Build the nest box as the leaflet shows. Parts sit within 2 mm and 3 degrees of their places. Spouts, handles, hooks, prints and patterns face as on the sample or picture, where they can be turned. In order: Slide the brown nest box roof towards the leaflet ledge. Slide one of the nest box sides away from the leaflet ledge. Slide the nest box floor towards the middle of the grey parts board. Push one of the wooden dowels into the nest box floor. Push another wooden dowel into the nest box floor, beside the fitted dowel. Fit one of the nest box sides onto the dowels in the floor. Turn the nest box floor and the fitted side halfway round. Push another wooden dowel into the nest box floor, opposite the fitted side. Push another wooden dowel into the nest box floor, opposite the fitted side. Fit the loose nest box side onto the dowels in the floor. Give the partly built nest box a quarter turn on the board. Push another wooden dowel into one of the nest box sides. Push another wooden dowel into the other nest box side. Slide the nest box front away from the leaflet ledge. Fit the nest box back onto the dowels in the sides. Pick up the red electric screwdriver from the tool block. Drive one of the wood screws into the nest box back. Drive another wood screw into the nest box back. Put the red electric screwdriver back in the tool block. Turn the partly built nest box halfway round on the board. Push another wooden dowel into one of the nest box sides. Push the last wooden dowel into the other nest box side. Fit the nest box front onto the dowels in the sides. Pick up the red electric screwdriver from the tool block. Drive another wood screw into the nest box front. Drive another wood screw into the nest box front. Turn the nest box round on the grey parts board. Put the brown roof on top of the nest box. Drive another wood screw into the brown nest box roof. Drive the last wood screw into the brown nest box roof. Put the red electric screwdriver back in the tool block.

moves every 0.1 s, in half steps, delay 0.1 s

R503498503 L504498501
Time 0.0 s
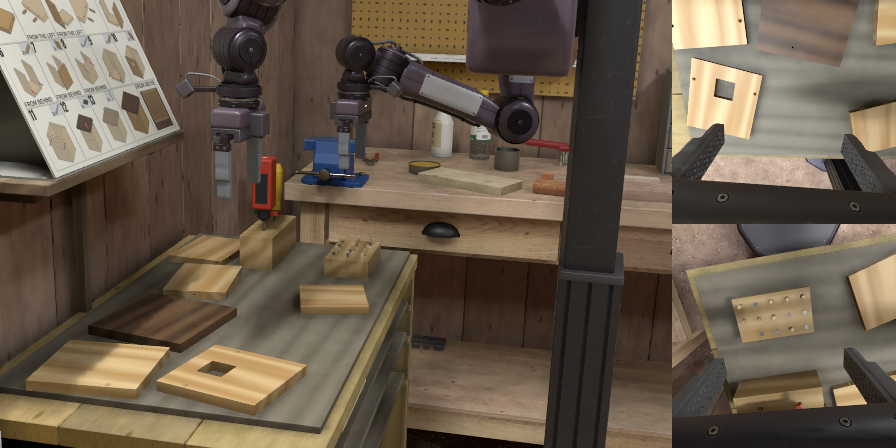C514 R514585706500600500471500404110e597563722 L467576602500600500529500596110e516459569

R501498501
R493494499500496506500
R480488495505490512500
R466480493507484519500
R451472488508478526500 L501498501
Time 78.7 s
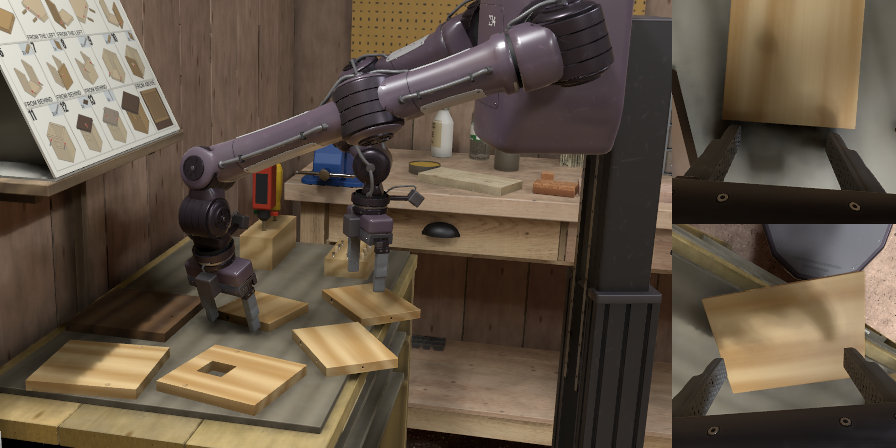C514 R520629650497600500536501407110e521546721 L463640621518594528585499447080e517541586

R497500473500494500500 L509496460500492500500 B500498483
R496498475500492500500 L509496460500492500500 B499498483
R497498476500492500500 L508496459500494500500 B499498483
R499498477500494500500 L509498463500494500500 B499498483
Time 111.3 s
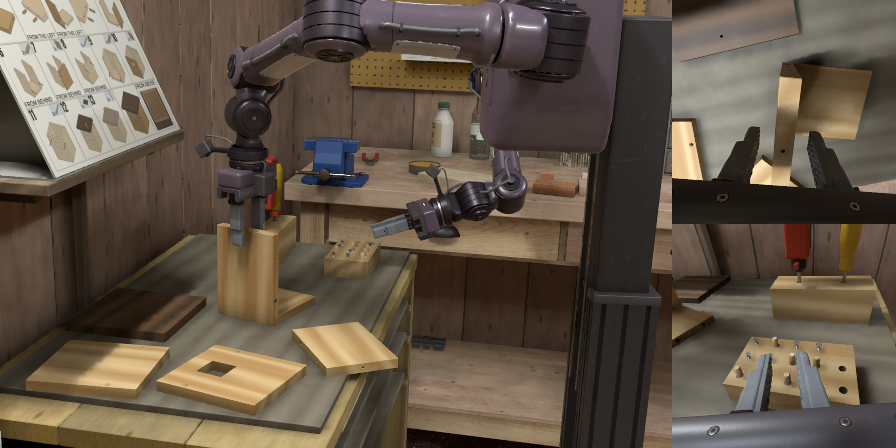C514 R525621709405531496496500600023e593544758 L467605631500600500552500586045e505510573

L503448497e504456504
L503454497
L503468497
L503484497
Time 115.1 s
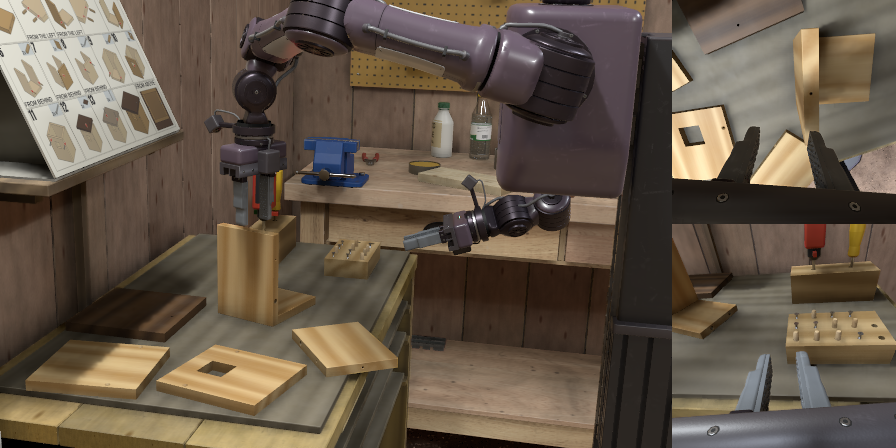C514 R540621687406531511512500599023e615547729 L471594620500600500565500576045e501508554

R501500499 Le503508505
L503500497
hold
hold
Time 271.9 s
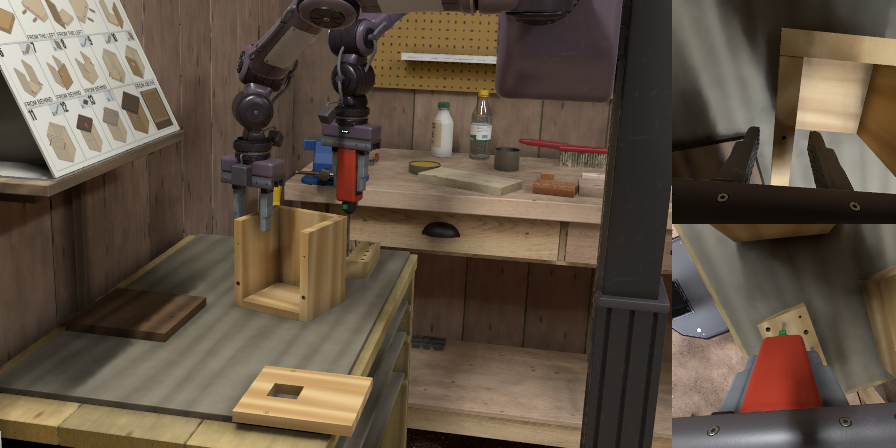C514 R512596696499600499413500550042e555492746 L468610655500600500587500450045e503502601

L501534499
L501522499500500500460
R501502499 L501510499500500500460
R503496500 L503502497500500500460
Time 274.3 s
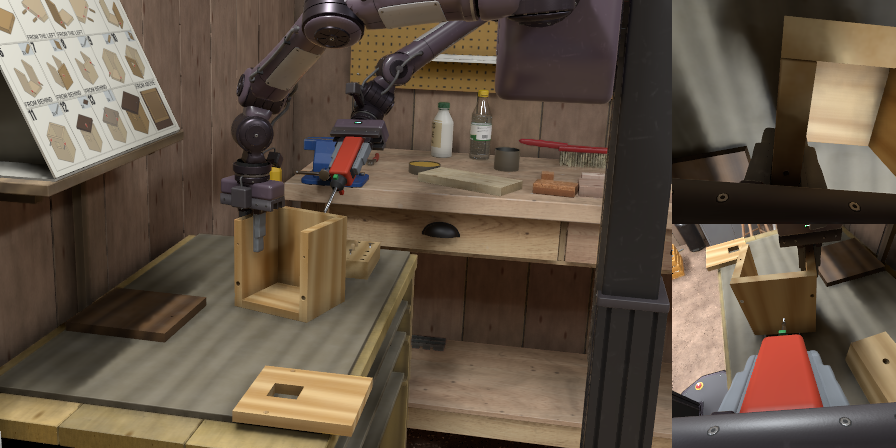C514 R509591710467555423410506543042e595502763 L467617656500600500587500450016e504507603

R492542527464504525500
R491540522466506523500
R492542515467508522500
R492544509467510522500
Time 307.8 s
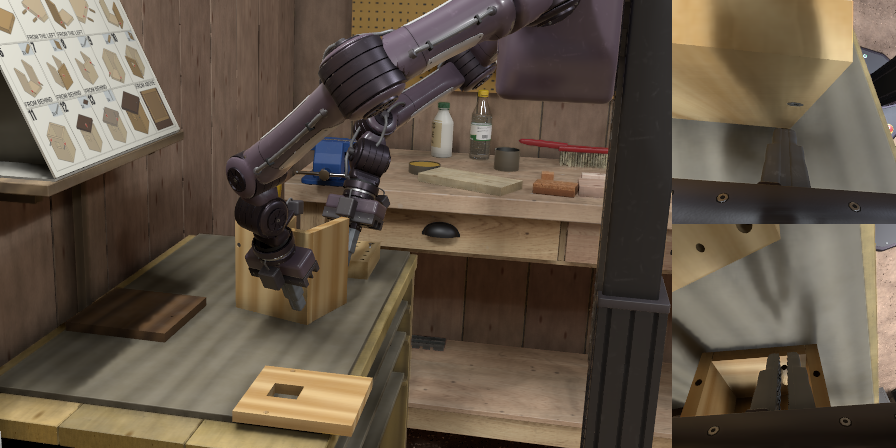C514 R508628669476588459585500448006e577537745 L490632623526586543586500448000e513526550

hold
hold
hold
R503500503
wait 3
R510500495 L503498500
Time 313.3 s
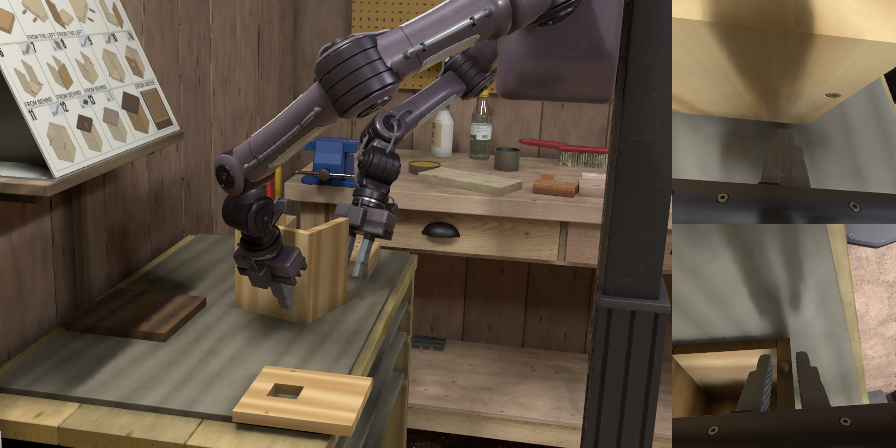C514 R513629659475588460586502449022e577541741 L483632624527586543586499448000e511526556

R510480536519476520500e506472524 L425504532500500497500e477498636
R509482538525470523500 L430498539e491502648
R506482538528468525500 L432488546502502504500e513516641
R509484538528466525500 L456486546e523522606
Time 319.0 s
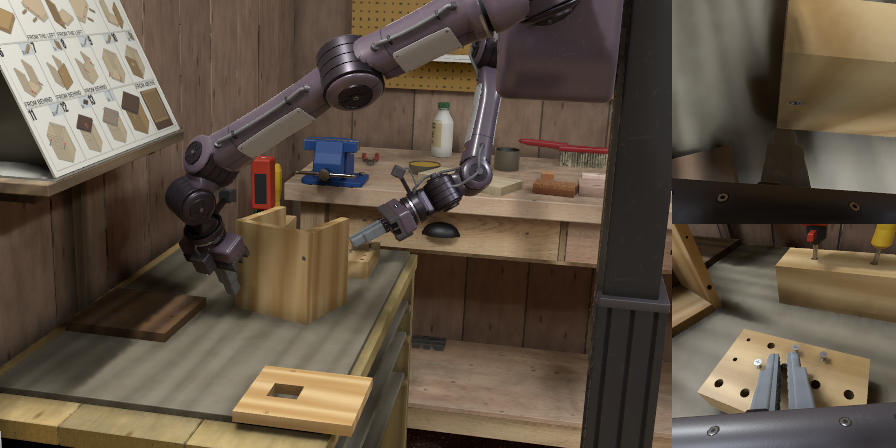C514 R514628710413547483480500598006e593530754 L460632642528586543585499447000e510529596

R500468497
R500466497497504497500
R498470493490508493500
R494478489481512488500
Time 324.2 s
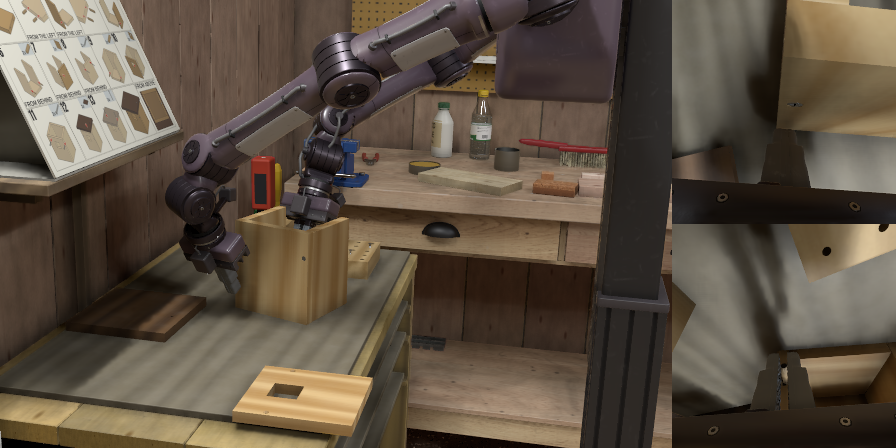C514 R485630681476588460585500448006e564535738 L461632642528586543585499447000e509528595

R498502493 L508494497
R500500492 L508494500
R500498492 L508496500
R498498493 L507496501
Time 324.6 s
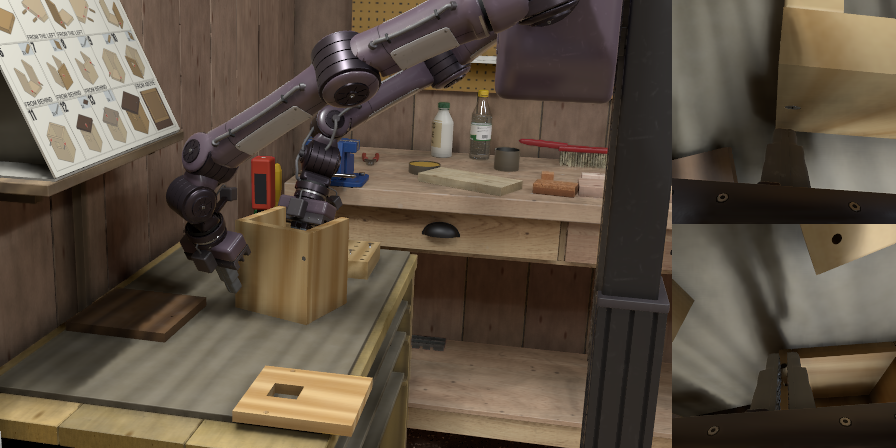C514 R484631680475588460585500448006e562536736 L461631642528586543585499447000e509527595

R498498493 L508496500
R498500490 L510496501
R497500492
R498500493
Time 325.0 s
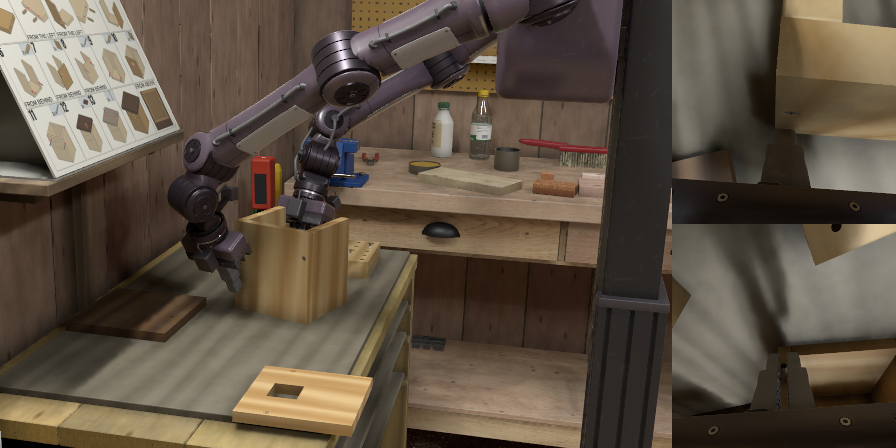C514 R483631679475588460585500448006e561536735 L461631642528586543585499447000e509527594

hold
hold
R498500493 L509498502
R497500489 L510498504
R494500486 L510496507
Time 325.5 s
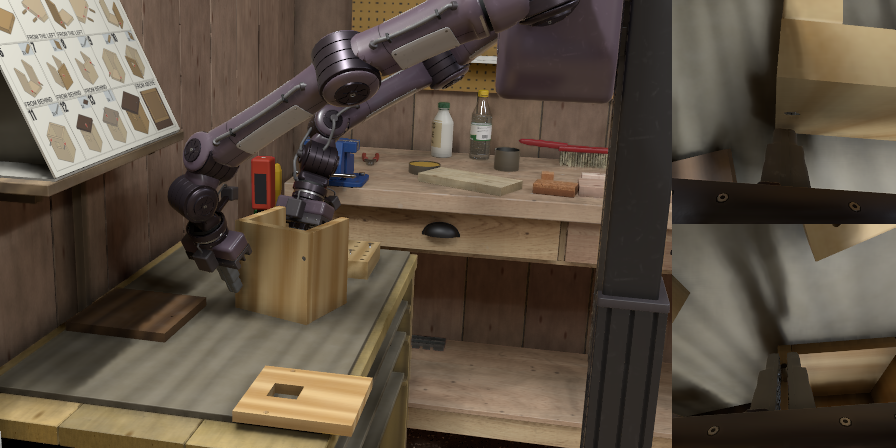C514 R483631678476589460585500448006e561536735 L461631642527586543585499447000e509527595

R493500483 L512496508
R490500481 L515496511
R490500478 L516498512
R489500477 L516498515
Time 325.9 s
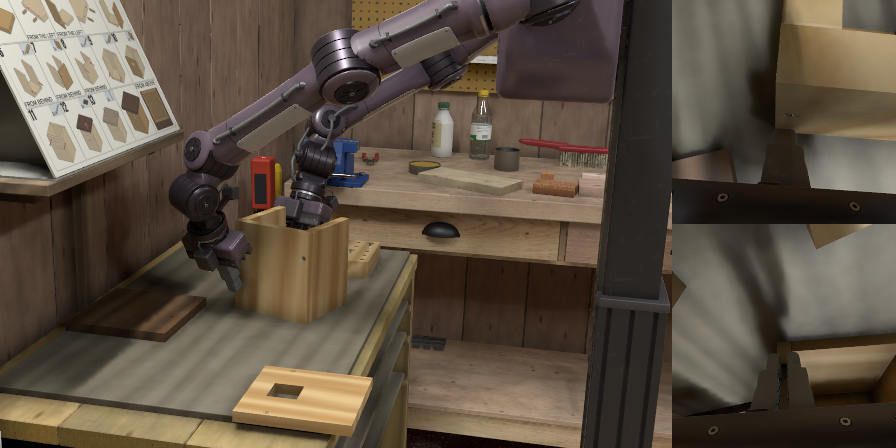C514 R482631677476589461585500448006e560536734 L461631642527587542585499447000e508527594

R487500475 L519498517
R489500477
R489500477 L519498520
hold
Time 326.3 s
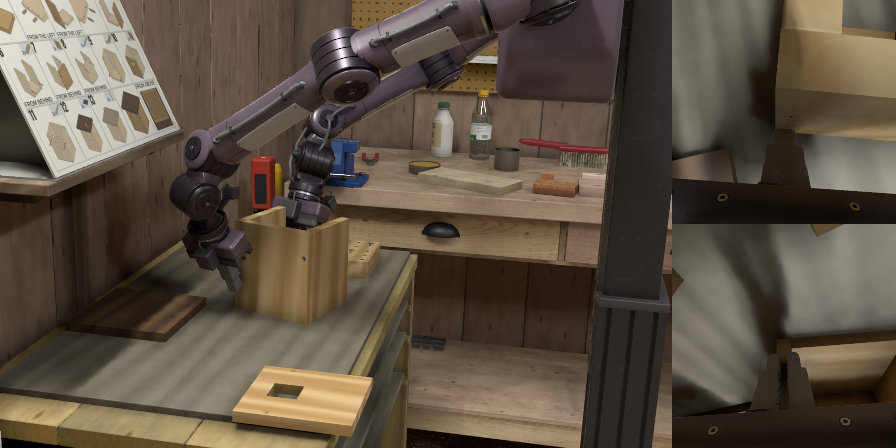C514 R482631676477589461585500448006e559536733 L461631642526587542585499448000e508526594

hold
L521498519505502497500
hold
hold
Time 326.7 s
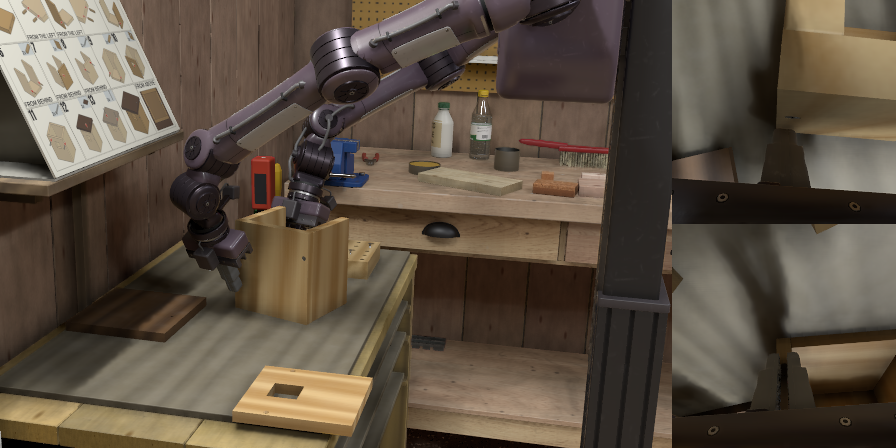C514 R481631675477589462585500448006e558536732 L461631642526587542585500448000e508526594

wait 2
R490500478 L522498520
hold
R489500477 L522498523
R489500477
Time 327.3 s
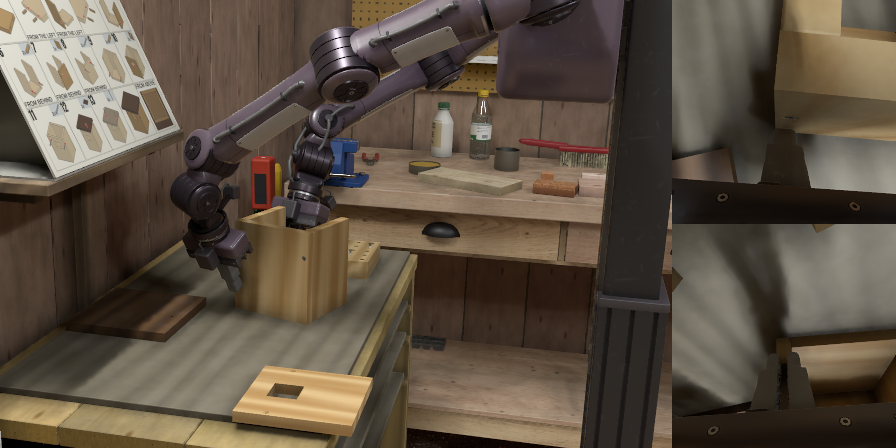C514 R481631675477589462585500448006e558536732 L461631642526587542585500448000e508526593

hold
R489500477
L523500526
hold
L524498524
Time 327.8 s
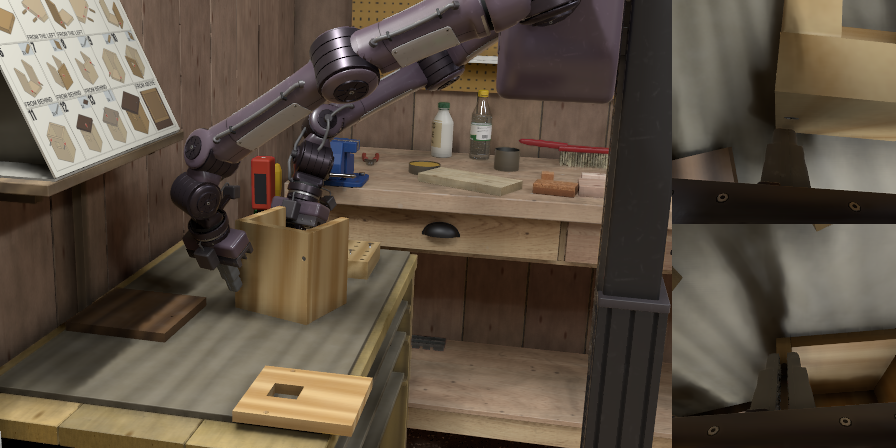C514 R481631675477589462585500448006e558536732 L461631642525587542585500448000e508526594

hold
hold
R490500478 L521500522
R492500482 L518500516
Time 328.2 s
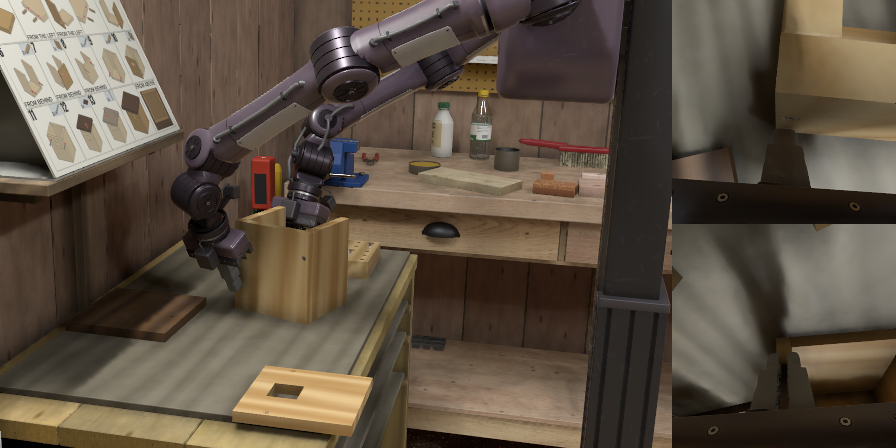C514 R481631675477590462585500448006e558536732 L461631642526587541585500448000e508526594

R494500486 L513498506
R498500490 L508498500
R498500493 L505498494
R501500496499500501516 L505498491
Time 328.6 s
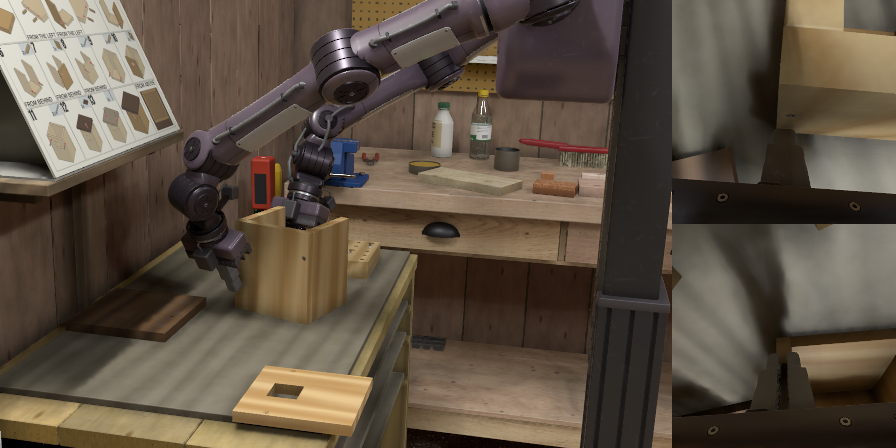C514 R481631675476589461585500448006e559537732 L461631642527586543585500447000e508527594

R503500497
hold
hold
L505496497
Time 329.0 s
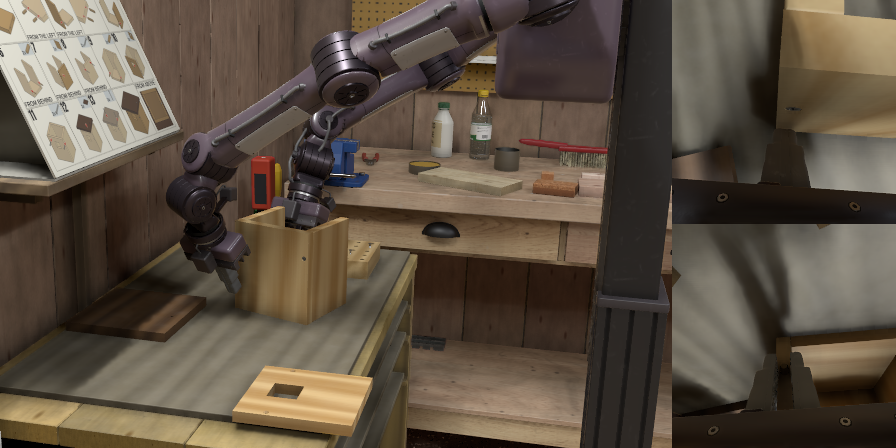C514 R481631675476588460585500448019e559537733 L461631642528586543585499447000e509527594

hold
L508496494500500500540
R504494504 L516496482499502501540
R507490507e496490504 L526498465500504503540
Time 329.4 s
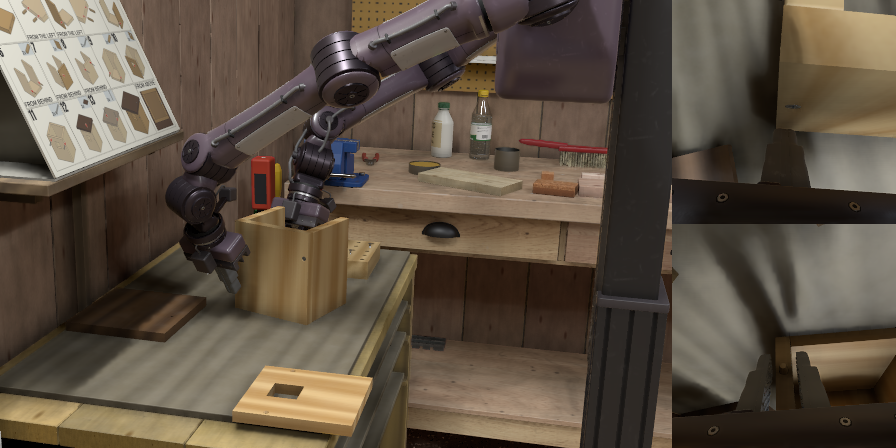C514 R481631675476588460585500448022e559537732 L461631641528586543585499447000e509527594

R508484510 L543498434500510503540
R509482511 L556496411497514506540
R512484511 L558494396495516509540
R510488507 L559494392491518510540e505462399
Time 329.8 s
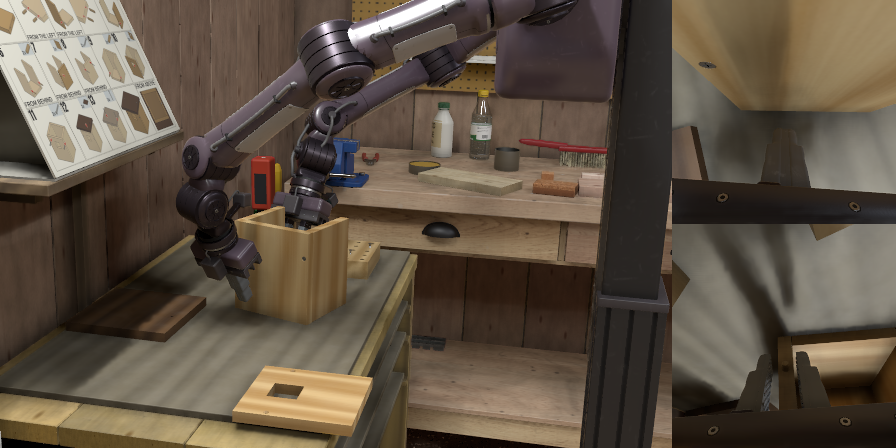C514 R482629677475588460585500448022e560535736 L468631628528587540581502441000e505521574

L554492390486516512540e511458410
L548492390484514515540e518460417
L544492386481512518540
L538490383480510519540
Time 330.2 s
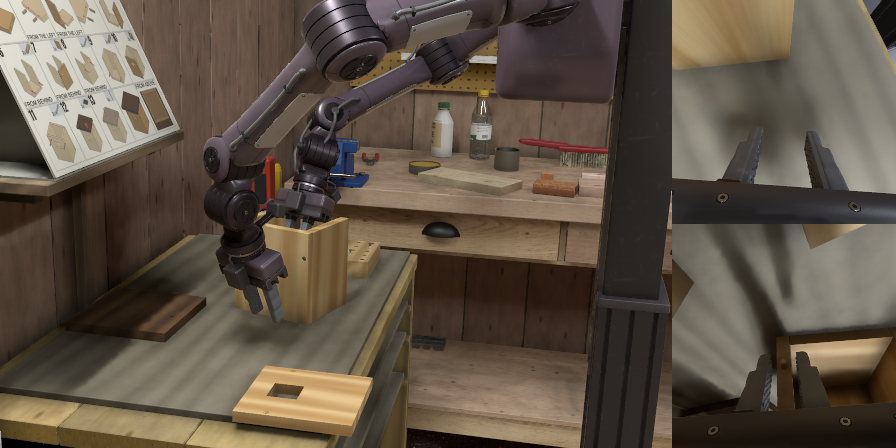C514 R483627678476588460585500448022e561534737 L479630604522593529573503432046e508512550

R503498500 L538488383478506518540
L536484385478502518535e551480425
L538480386480496517500e564488423
L538480389482490514500e568490430
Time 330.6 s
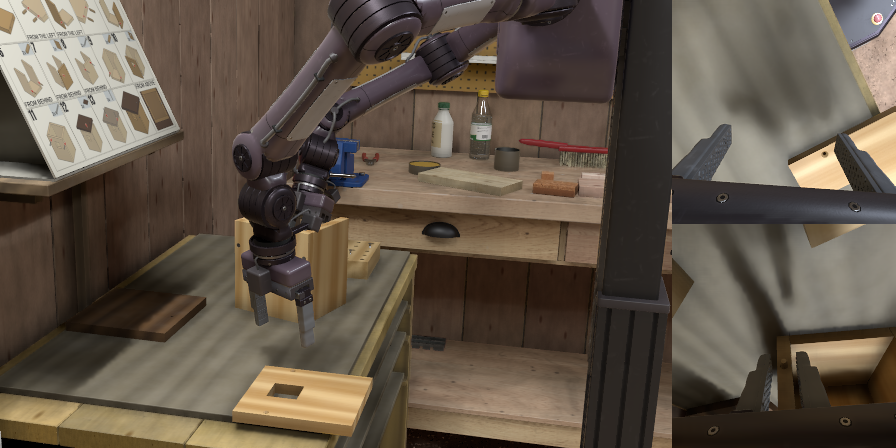C514 R483627678476588460585500448022e561534737 L487627578509599513570503428104e518505532

L533488409486488509500
L527498431489488506500
L516508461493490502500
L509514484
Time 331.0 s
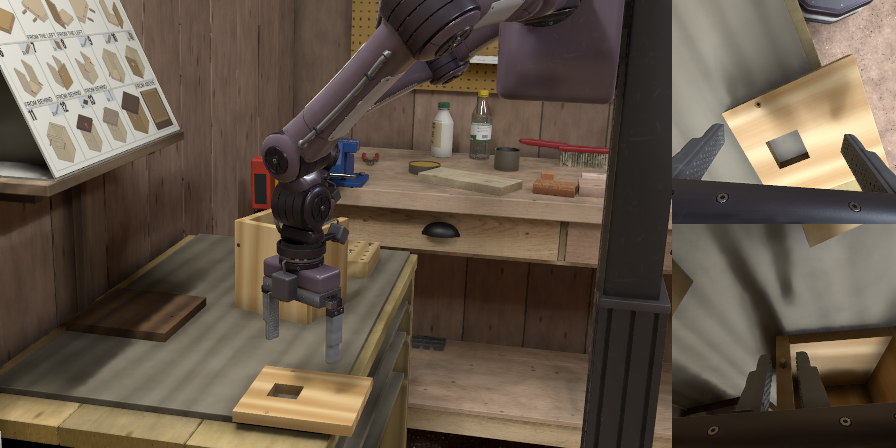C514 R483627678476588460585500448022e561534737 L495625556501600502576501435110e532503519

L503510497
L503502500499500501500
hold
hold
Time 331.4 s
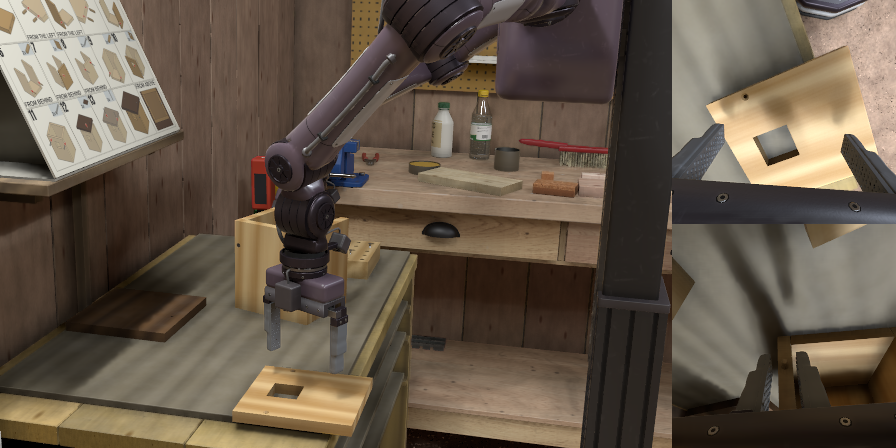C514 R483627678476588460585500448022e561534737 L495627555501600501577500436110e532503519

hold
hold
R503500503 L499498504
R504500504 L497500506
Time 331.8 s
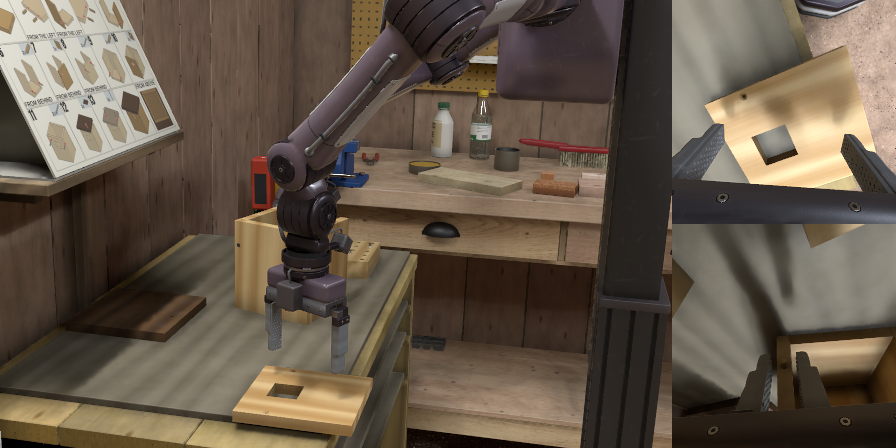C514 R483627678476588460585500448022e561534737 L495627555500600501577500436110e532503519

L499500507
R503498503
hold
hold
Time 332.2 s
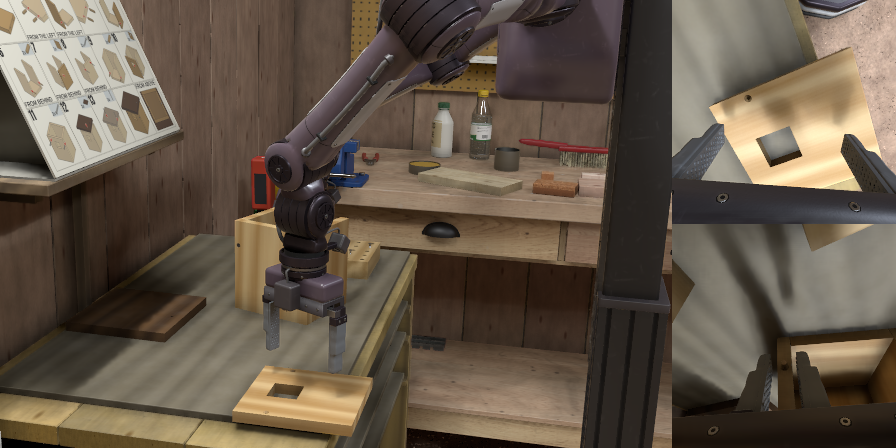C514 R483627678476588460585500448022e561534737 L494628556500600501577500436110e531504519

L503508500
L503520500
L503534500500502500500
L503542503
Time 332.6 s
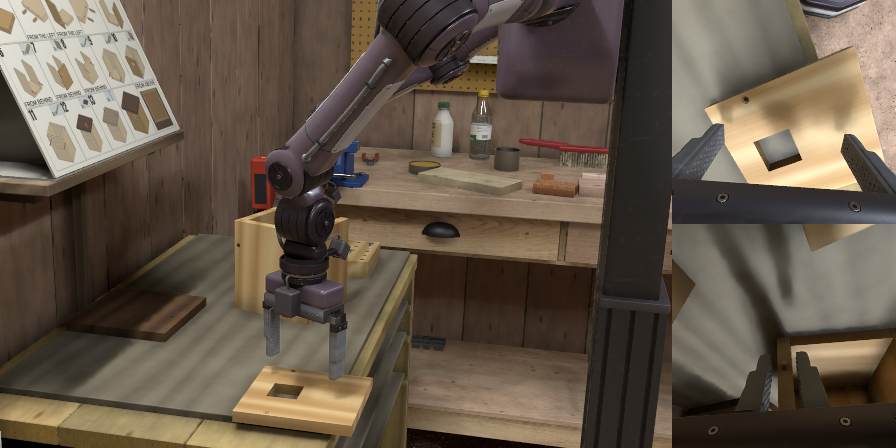C514 R483627678476588460585500448022e561534737 L494631556501600501576500436110e531505520

L503538503
L502528504499500501500
L495516512499492501500
L486516525500482500500
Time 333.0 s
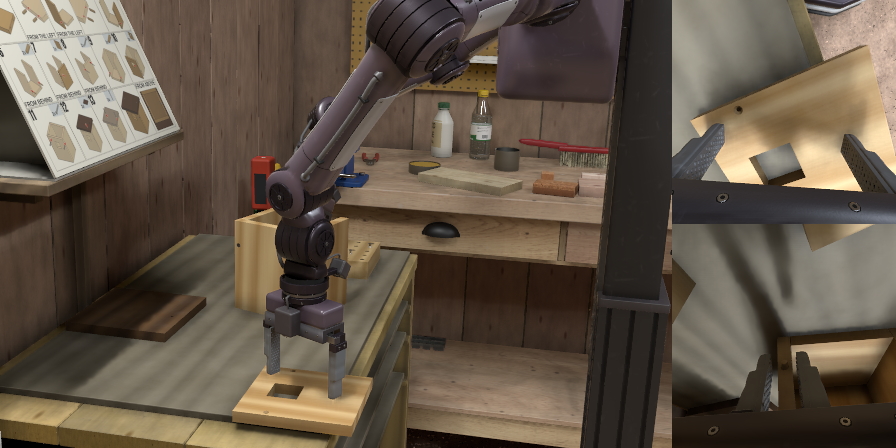C514 R483627678475588460585500448022e561534737 L494637556500600500576500436110e527508523

L472516540500470500500
L466516547500458500500
L458516556501450499500
L462516554501446499500
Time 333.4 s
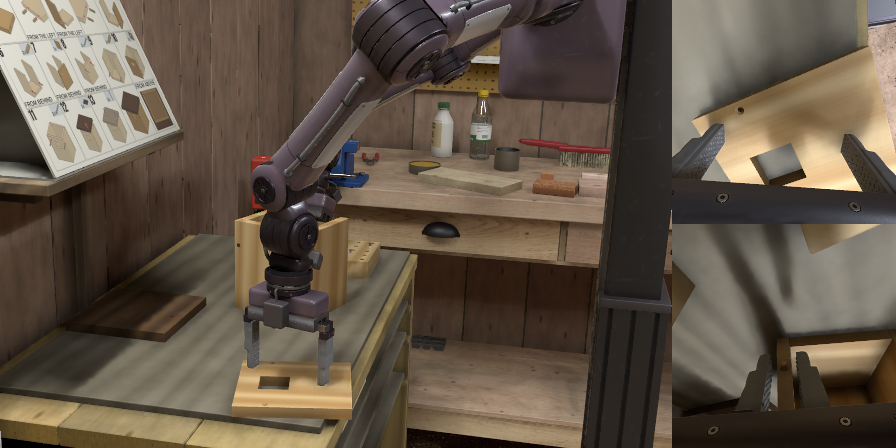C514 R484627679476588460585500448022e561534737 L487637566500600500590500457110e523512529

L469516550500444500500e470526548
L470516546500444500500
L467516543501442499500
L463516542501440499500
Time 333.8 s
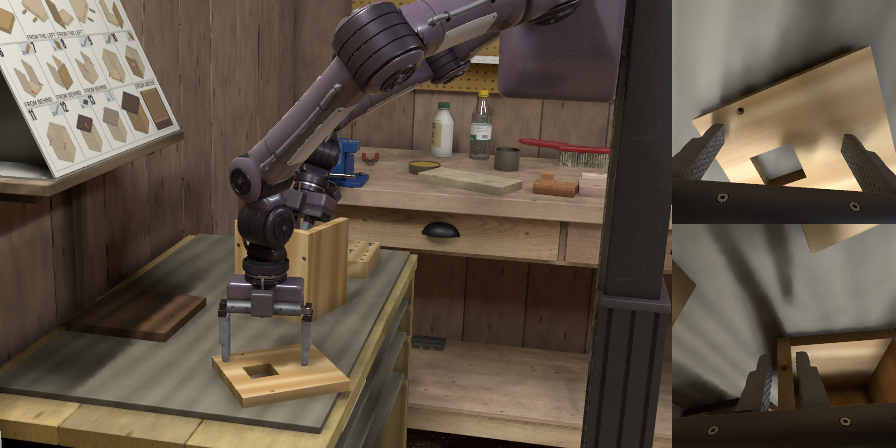C514 R484627679475588460585500448022e561534737 L478637577500600500600500498110e517516537

L464516540501438499500
L474516538503438500500
L491516534503440500500
L507516531503440500500
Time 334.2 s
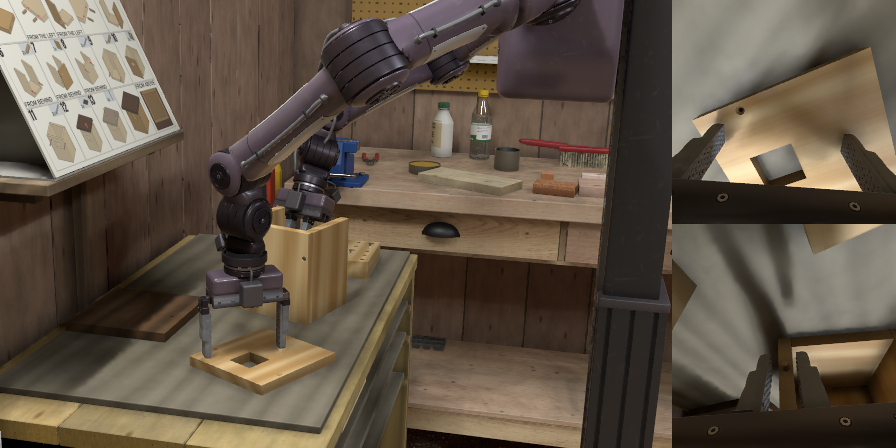C514 R483627679476588460585500448022e561534737 L470637586499600501590500543110e514521545

L527516524501440499500
L542516519500440497500e509522502
L556516510498442496500e512516492
L561516504498448496500e516516485
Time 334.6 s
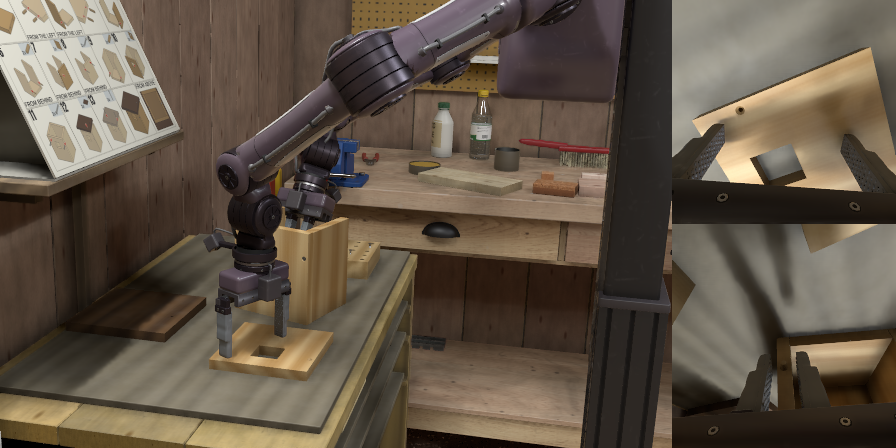C514 R484627679476588460585500448022e561534737 L475637591499600501562500578110e515524546

L551516497500460497500e515514486
L535516497501474499500
L521516495500486497500
L512516495500496497500
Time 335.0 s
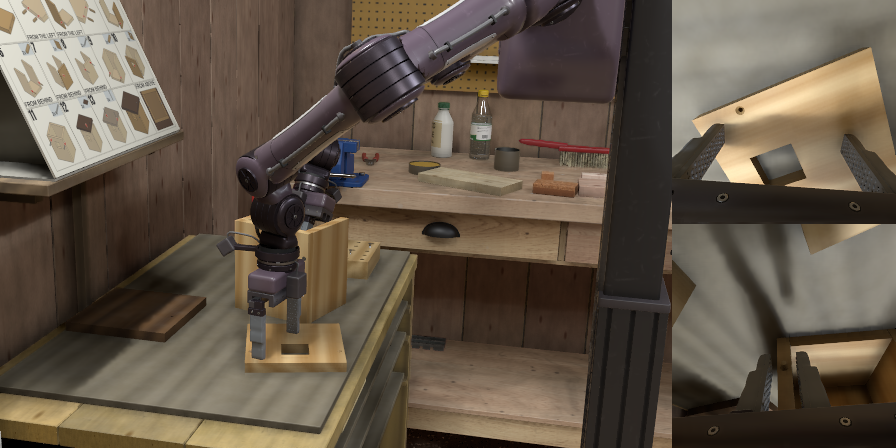C514 R484627679475588460585500448022e561534737 L483637592499600500539500592110e518526542

hold
hold
L522516493500492497500
L536516492500484497500
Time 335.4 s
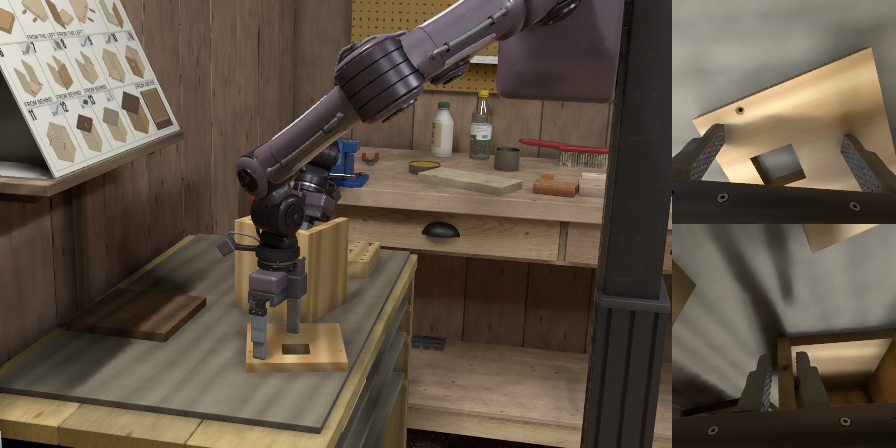C514 R483627679476588460585500448022e561534737 L483637592500600500538500592110e518526542

L553516492500472500500
L565516488500464500500
L572516489500462497500
L572516489500464497500
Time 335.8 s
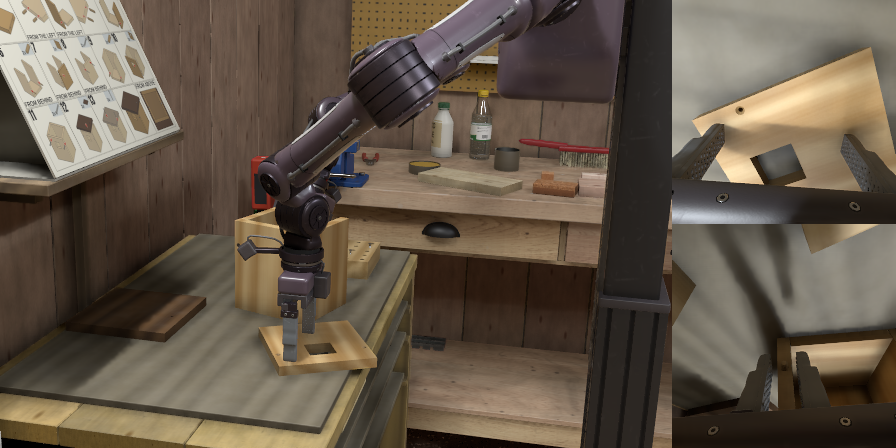C514 R484627679476588460585500448022e561534737 L493637591499600500517500599110e522526537

L562516491500472497500
L546516493500482497500
L529516494
L517516496
